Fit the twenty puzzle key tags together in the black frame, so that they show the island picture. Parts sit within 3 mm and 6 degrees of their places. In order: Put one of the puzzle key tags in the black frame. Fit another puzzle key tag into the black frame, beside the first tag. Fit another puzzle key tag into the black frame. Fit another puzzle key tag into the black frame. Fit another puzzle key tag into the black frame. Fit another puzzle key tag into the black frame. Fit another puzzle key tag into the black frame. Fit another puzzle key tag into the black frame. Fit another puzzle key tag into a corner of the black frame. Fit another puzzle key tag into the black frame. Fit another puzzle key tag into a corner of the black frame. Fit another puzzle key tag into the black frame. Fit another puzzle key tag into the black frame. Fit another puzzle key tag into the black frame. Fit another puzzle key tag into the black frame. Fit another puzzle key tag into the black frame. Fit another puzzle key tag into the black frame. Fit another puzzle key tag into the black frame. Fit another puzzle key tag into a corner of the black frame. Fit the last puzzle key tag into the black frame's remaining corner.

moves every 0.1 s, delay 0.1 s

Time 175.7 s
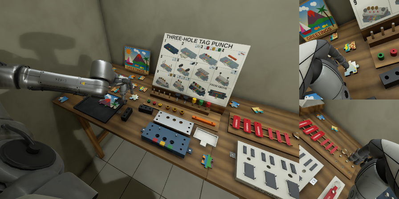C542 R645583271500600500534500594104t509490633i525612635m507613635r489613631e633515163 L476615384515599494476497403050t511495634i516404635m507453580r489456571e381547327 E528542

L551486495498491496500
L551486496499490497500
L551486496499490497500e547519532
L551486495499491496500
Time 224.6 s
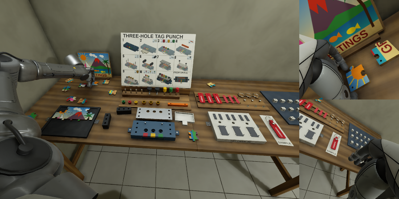C542 R645583271500600500534500594104t509490633i525612635m507613635r489613631e634515162 L404633441500600500506500400031t514482622i517417624m507453580r489456571e388549334 E528542

Lt501496500i500503499
Lt501494500i500505499
Lt501495500
Lt500498500i500505500
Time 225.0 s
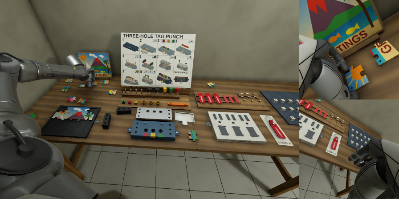C542 R645583271500600500534500594104t509490633i525612635m507613635r489613631e633515162 L404633441500600500506500400026t515479622i517420623m507453580r489456571e388549334 E528542

Li500505500
Lt501497500i501505500
Lt501496500i500502500
Lt500498499
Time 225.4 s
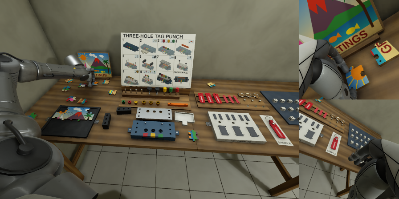C542 R645583271500600500534500594104t509490633i525612635m507613635r489613631e633515162 L404633441500600500506500400022t515477622i517425623m507453580r489456571e388549334 E528542

Lt500496499i501504499m500500498r500500498
Lt500497499m500500497r500500497
L500498499t500495499i501506498m500500496r500500497
L500495499t500495499m500500497r500500497
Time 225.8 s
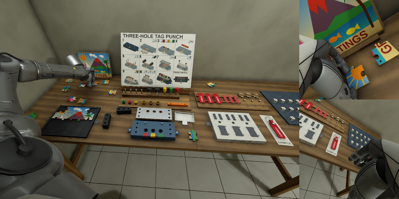C542 R645583271500600500534500594104t509490633i525612635m507613635r489613631e633515162 L404633441500600500506500400020t515476622i518425623m507453578r489456570e388549334 E528542

L500490499t500495499m500500497r500499497
L500485499t501494499i501507498m500500497
L500483499t500493499r500499497
L500484499t500492499i501508498m500499497
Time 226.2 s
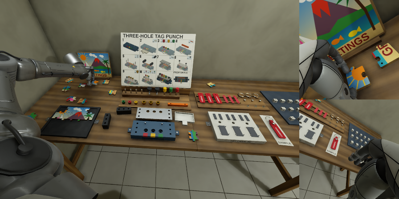C542 R645583271500600500534500594104t509490633i525612635m507613635r489613631e633515162 L404631441500600500506500400020t515476622i518426623m507453575r489456566e387548333 E528542

L500489498t501491498i501509497r500499497
Lt501490498i501510497m500499497
L500498499t501489497i502511496m500499497r500499498
hold
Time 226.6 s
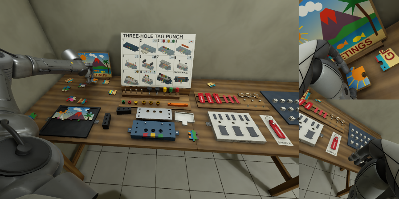C542 R645583271500600500534500594104t509490633i525612635m507613635r489613631e633515162 L404626440500600500506500400021t515476623i517426624m507452571r489454563e387546333 E528542

hold
L495498485500511500500t501489497m500500499r500499499e493491493
L490498470499522499500e485483483
L485498461499528498500e483479478
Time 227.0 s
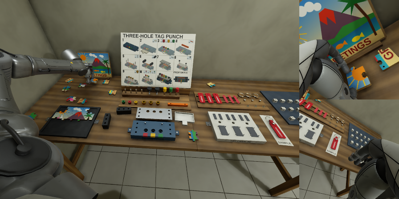C542 R645583271500600500534500594104t509490633i525612635m507613635r489613631e633515162 L403626439500600500500500400021t515476622i518426624m507451568r489454561e385544331 E528542

L485498459499530497500e484486479
L485499459499532497500e485494480
L486499457498534498500e486500482
L486498456498535498500
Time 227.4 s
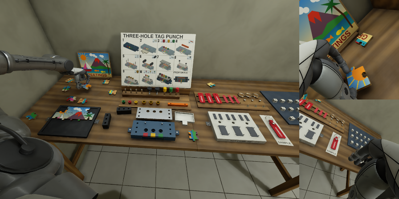C542 R645583271500600500534500594104t509490633i525612635m507613635r489613631e634515163 L397626423502600499459500409021t515476622i518426624m507451568r489453561e378538322 E528542

L485497453497537497500
L485496452497538497500
L485497452497538497500
L485499453497537498500
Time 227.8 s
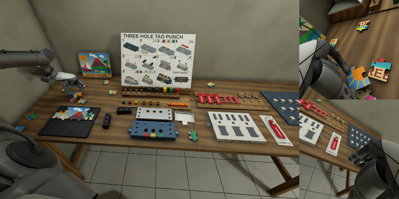C542 R645583271500600500534500594104t509490633i525612635m507613635r489613631e634515163 L391626404502600495420499441021t515476622i518426624m507451568r489453561e374537317 E528542

L485501455496535499500
L487503461496531499500
L490506468497524500500
L493506478498516500500
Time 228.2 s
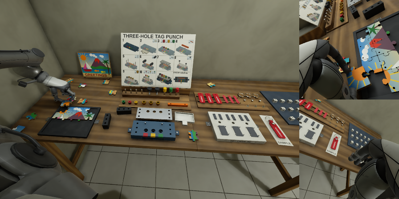C542 R645583271500600500534500594104t509490633i525612635m507613635r489613631e634515163 L384626386500600492401499486021t515476622i518426624m507451568r489453561e373538316 E528542

L497503488498508500500
hold
hold
hold
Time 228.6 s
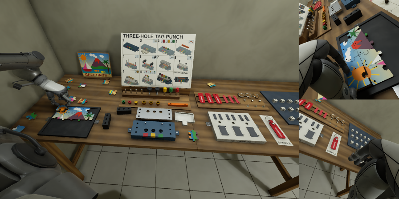C542 R645583271500600500534500594104t509490633i525612635m507613635r489613631e634515163 L382628381499599490400499500021t515476622i518426624m507451568r489453561e373539316 E528542

L500500499499499500500
L500501499499499499500
L500502499
L500501499
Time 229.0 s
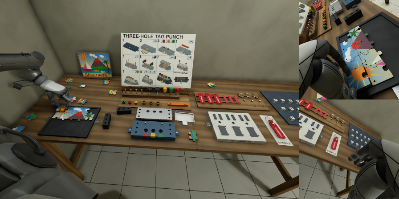C542 R645583271500600500534500594104t509490633i525612635m507613635r489613631e634515163 L383629381500599488400499500021t515476622i518426624m507451568r489453561e373540316 E528542

L500501499
L500501499
L500501499
L500501499
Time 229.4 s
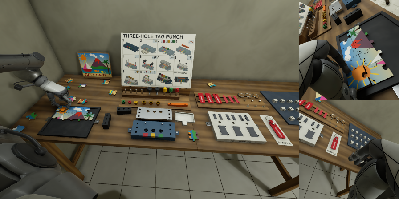C542 R645583271500600500534500594104t509490633i525612635m507613635r489613631e634515163 L382630381500599488400500500021t515476622i518426624m507451568r489453561e373540316 E528542

hold
hold
hold
L500500498
Lt502492498i501508497
